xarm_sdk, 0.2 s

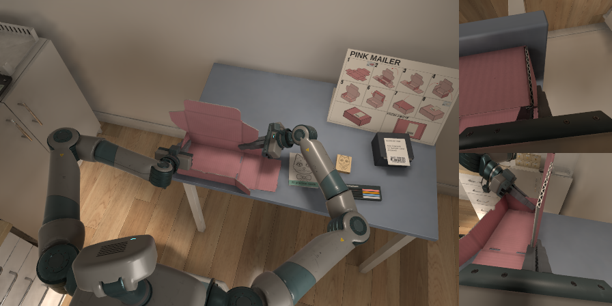R 677 -104 52, 0 83 -55, 100 0 1, 2. L 647 115 38, 83 1 -55, 0 100 2, 9. Base. Camera -22 -260 1207, 49 15 -86, 24 -97 -3
right.set_servo_cartesian([677.4, -103.9, 52.5, 179.4, -56.4, 90.6])
right.set_gripper_position(16)
left.set_servo_cartesian([647.4, 115.0, 38.3, 177.9, 56.5, 178.1])
left.set_gripper_position(59)
base.move(0.0, 0.0, 0.0)

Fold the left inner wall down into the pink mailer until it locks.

right.set_servo_cartesian([676.6, -102.9, 44.7, 179.6, -56.1, 90.7])
right.set_gripper_position(0)
left.set_servo_cartesian([650.0, 116.5, 25.3, 175.0, 57.8, 176.2])
left.set_gripper_position(52)
base.move(-0.1, 0.1, 0.0)
